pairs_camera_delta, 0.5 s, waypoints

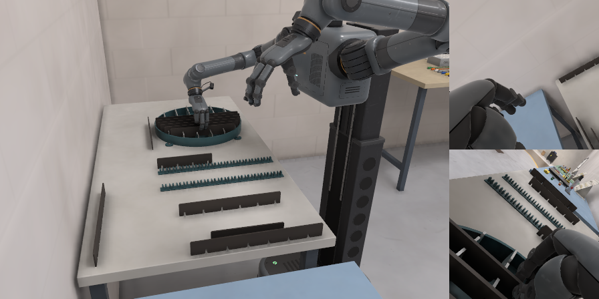R -95 -104 1716, 0 92 38, 30 37 -88, 0, tips 17 40 123, 24 55 125, 6 54 125, -13 42 56. L 110 -127 878, 0 90 43, 91 -18 37, 96, tips 17 13 122, 29 -106 123, 6 -107 125, -18 -107 121. Base. Camera 725, 0 -90 -44

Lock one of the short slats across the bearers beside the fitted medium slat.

R: position x=+1 y=+1 z=-1 grip=+6 thumb thumb_x=+0 thumb_y=-4 thumb_z=+1 index index_x=+0 index_y=+5 index_z=+0 middle middle_x=+0 middle_y=+5 middle_z=+0 ring ring_x=+0 ring_y=+0 ring_z=+0 | L: position x=+0 y=+0 z=+0
